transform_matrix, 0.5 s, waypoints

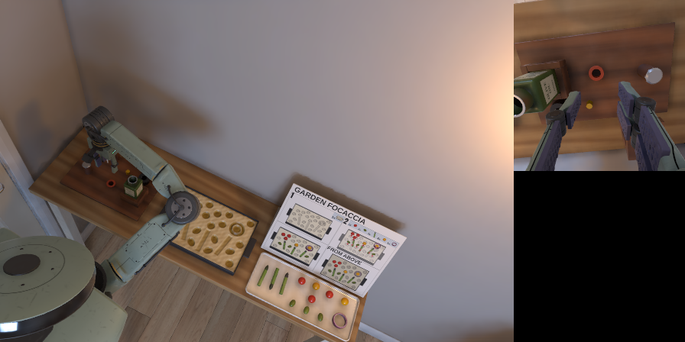R 601 251 141, 0 0 -100, 0 100 0, 46. Base. Camera 95 -355 1397, 54 11 -84, 49 -85 20
matrix: -1.000 0.003 -0.002 0.601 0.003 1.000 0.000 0.251 0.002 0.000 -1.000 0.141; gripper: 0.046
base: 0.000 0.000 0.000

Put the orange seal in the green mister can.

matrix: -1.000 0.004 -0.003 0.593 0.004 1.000 0.001 0.245 0.003 0.001 -1.000 0.036
